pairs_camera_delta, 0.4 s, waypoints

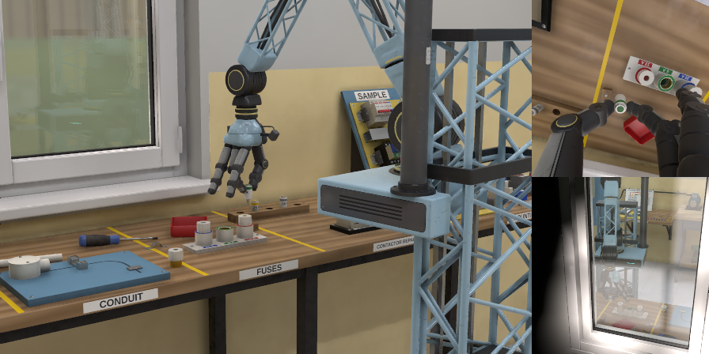R -49 18 2135, 1 98 18, -65 14 -75, 17, tips 0 -21 175, 30 100 175, 0 19 178, -30 103 173. Camera 547, 0 -98 -18

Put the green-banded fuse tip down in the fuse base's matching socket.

position x=-56 y=+39 z=-98 rotation rx=-0.5 ry=-26.4 rz=-4.7 grip=-15 thumb thumb_x=+0 thumb_y=+8 thumb_z=-3 index index_x=+0 index_y=+0 index_z=+0 middle middle_x=+0 middle_y=-14 middle_z=-5 ring ring_x=+0 ring_y=+5 ring_z=-4
